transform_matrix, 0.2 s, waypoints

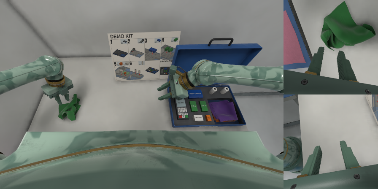R 340 -91 200, 0 64 -77, 100 2 1, 39. L 333 412 134, -32 23 -92, 78 -49 -40, 29. Base. Head 0 63. Camera 96 0 671, 45 0 -89, 0 -100 0
right matrix: -0.019 1.000 -0.003 0.340 0.768 0.017 0.640 -0.091 0.640 0.010 -0.768 0.200; gripper: 0.039
left matrix: 0.538 0.778 -0.324 0.333 0.843 -0.486 0.231 0.412 0.022 -0.398 -0.917 0.134; gripper: 0.029
base: 0.000 0.000 0.000
head: -0.001 1.100

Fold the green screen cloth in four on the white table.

right matrix: -0.019 1.000 -0.003 0.339 0.768 0.017 0.640 -0.091 0.640 0.010 -0.768 0.200
left matrix: 0.417 0.815 -0.403 0.337 0.909 -0.360 0.212 0.412 0.028 -0.455 -0.890 0.129
base: 0.000 0.000 0.001
